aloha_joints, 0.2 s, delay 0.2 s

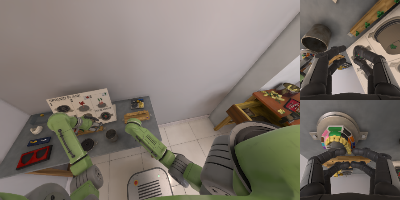R joints -38 -18 41 82 17 -102 -22, 465 19 41, 42 1 -91, -1 100 0, 11, tips 19 -15 130, 18 13 130, -18 8 130, -18 -8 130. L joints 24 -8 40 86 76 -134 -104, 511 275 121, 32 -32 -89, 76 65 4, 19, tips 18 18 146, 18 -17 146, -18 -18 146, -18 18 146. Torso joints 799. Base. Camera 108 -16 781, 62 -15 -77, -23 -97 0
[0.422, -0.141, 0.697, 1.503, 1.329, -2.346, -1.820, 0.15, 0.018, 0.018, 0.146, 0.018, -0.017, 0.146, -0.018, -0.018, 0.146, -0.018, 0.018, 0.146, -0.657, -0.316, 0.713, 1.440, 0.303, -1.788, -0.387, 0.09, 0.019, -0.015, 0.130, 0.018, 0.013, 0.130, -0.018, 0.008, 0.130, -0.018, -0.008, 0.130, 0.799, 0.000, 0.000, 0.000]

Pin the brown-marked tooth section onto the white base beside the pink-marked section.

[0.422, -0.140, 0.696, 1.503, 1.327, -2.344, -1.821, 0.15, 0.018, 0.018, 0.146, 0.018, -0.018, 0.146, -0.018, -0.018, 0.146, -0.018, 0.018, 0.146, -0.570, -0.348, 0.749, 1.498, 0.374, -1.815, -0.553, 0.15, 0.019, -0.018, 0.130, 0.018, 0.018, 0.131, -0.018, 0.017, 0.131, -0.018, -0.017, 0.131, 0.799, 0.000, 0.000, 0.000]
